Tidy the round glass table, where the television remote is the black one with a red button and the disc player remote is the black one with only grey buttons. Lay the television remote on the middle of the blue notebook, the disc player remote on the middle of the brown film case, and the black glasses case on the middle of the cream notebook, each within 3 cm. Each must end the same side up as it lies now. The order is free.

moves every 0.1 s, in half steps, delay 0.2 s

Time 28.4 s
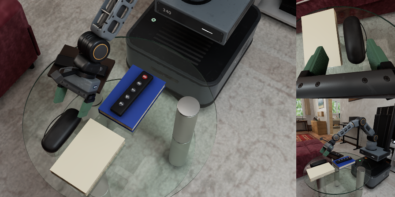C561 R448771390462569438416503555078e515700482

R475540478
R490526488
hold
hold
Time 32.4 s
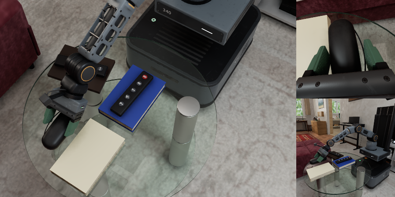C561 R443777379464569437413500549068e509716473

R571492435500482500500
R566504438500484500500
R548518456499490498500
R530522473498494499500
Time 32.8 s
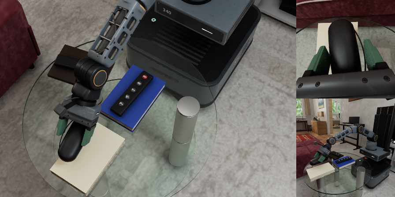C561 R457774365473569433407499537068e514719468

R513516488
hold
hold
hold
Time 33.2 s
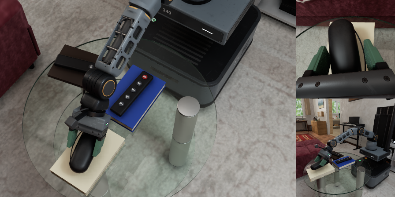C561 R461777361475569432406500535068e515722466

hold
R498518501
R498532501
R500534500
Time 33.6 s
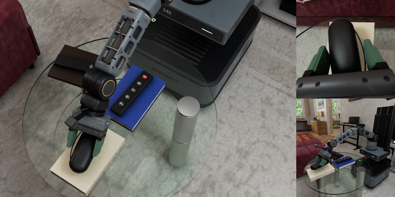C561 R461777362475569432406500535068e515722466

R500524500
R500522500
R500518500500500500520
hold
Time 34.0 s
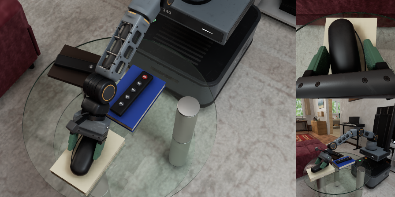C561 R461784362475569432406500535068e514725465

R500504500
hold
hold
hold
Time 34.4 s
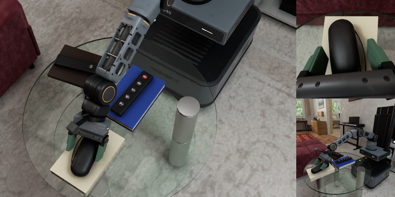C561 R461785361475569432406500535088e514726465

hold
hold
R501480502
R501454504
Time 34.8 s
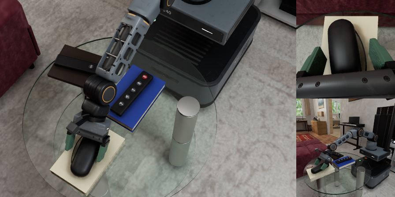C561 R461785361475569432406500535088e514726465

R505430511
R508422521
R512418534
R517426545
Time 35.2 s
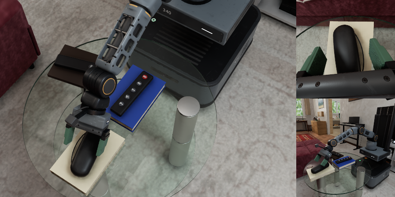C561 R462771364475569432406500535088e516716468

R520434550
R520446550
R516462541
R510474528
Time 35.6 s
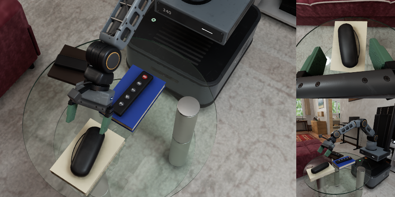C561 R466756374475569432406500535088e521700478

R504490513
hold
hold
hold
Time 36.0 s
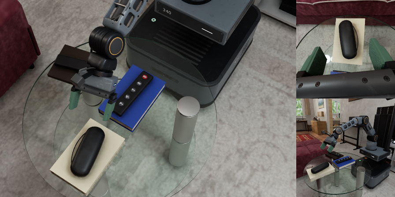C561 R467752378475569432406500535088e522696481

hold
hold
hold
hold
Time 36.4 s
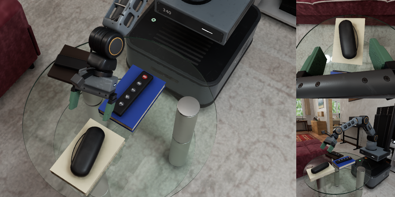C561 R467752378475569432406500535088e522696481

hold
hold
hold
hold
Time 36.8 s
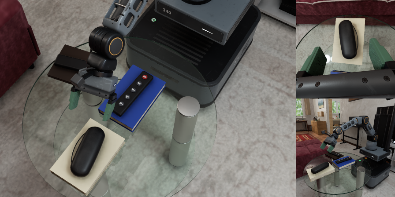C561 R467752378475569432406500535088e522696481

hold
hold
hold
hold
